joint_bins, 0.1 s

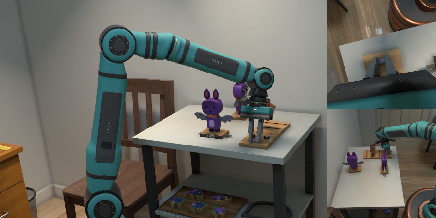R joints 58 8 108 -14 78 -41, 323 -531 31, -33 7 -94, 22 98 0, 21. Camera -1239 -808 642, 89 36 -28, 35 -93 -10

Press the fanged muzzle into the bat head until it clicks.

128 128 128 128 128 128 1
